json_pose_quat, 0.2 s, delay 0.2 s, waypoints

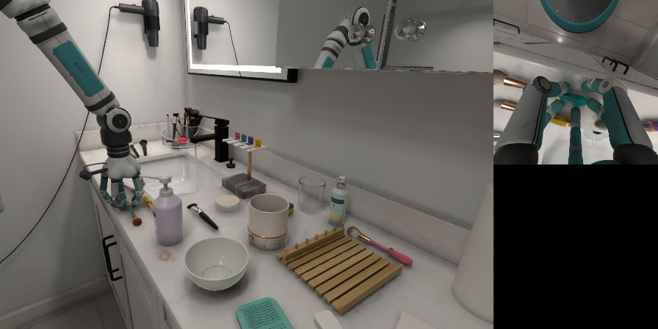R 426 -176 18, 0 0 -100, 96 29 0, 39, tips 0 -27 146, 26 -9 146, 17 23 146, -16 22 146, -26 -8 147. Base. Camera -173 -737 415, 90 27 -34, 29 -96 2
{"arm": {"position": [0.426, -0.176, 0.018], "rotation": [0.001, -0.596, -0.803, 0.001], "gripper": 0.039, "thumb": [0.000, -0.027, 0.146], "index": [0.026, -0.009, 0.146], "middle": [0.017, 0.023, 0.146], "ring": [-0.016, 0.022, 0.146], "little": [-0.026, -0.008, 0.147]}, "base": [0.000, 0.000, 0.000]}

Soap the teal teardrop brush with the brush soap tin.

{"arm": {"position": [0.427, -0.177, 0.019], "rotation": [0.003, -0.596, -0.803, -0.001], "gripper": 0.033, "thumb": [0.000, -0.025, 0.147], "index": [0.020, -0.006, 0.146], "middle": [0.017, 0.022, 0.146], "ring": [-0.013, 0.018, 0.146], "little": [-0.024, -0.008, 0.147]}}
